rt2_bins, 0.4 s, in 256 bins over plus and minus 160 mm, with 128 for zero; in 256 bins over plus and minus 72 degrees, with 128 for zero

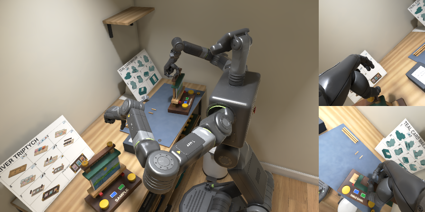R 431 -309 1114, -36 -4 -93, 93 12 -36, 8, tips 17 31 107, 18 62 108, 7 44 64, -10 43 57, -22 42 52. L 457 285 1176, 26 -5 -96, -94 20 -26, 55, tips 15 -12 124, 23 -82 125, 7 -82 125, -10 -40 66, -22 -39 60. Base. Camera -129 891 1860, 40 -70 -59, -89 -45 -7

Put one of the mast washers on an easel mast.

0 128 128 126 126 125 129 255 128 128 128 128 128 128 128 128 128 128 128 128 128 128 128 128 128 128 128 128 128 108 128 128 128 128 128 128 128 128 128 128 128 128 128 128 128 128 128 128
